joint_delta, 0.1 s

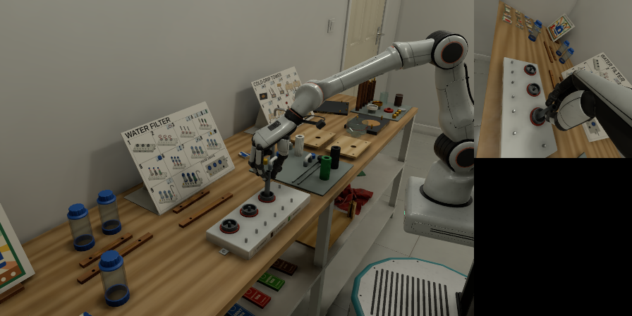R joints -23 14 101 12 33 -39, 633 301 910, 3 1 -100, 78 62 3, 8, tips 22 51 176, 34 81 177, 9 80 177, -14 61 79, -31 60 73. Torso joints 386. Base. Camera 296 1364 1517, 35 -83 -44, -92 -39 0

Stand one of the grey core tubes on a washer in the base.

R501502503505494497492t500508498i498496499m500495498r500500500l501500500 B500500500
